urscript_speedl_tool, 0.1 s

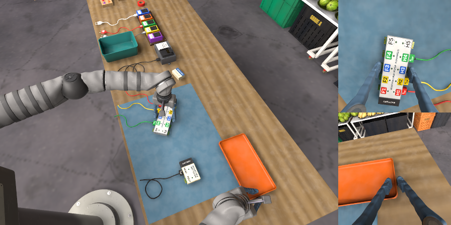R 340 849 100, 67 71 24, 33 0 -94, 17. L -39 844 477, -2 100 -8, -97 0 24, 82. Camera 871, -2 86 51, 100 2 0

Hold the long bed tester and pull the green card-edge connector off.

speedl(in_tool([0.000, 0.001, 0.000, 0.02, 0.02, 0.01]), a=5) # right
rq_move(255) # right
speedl(in_tool([0.000, 0.000, 0.000, 0.00, 0.00, 0.00]), a=5) # left
rq_move(169) # left
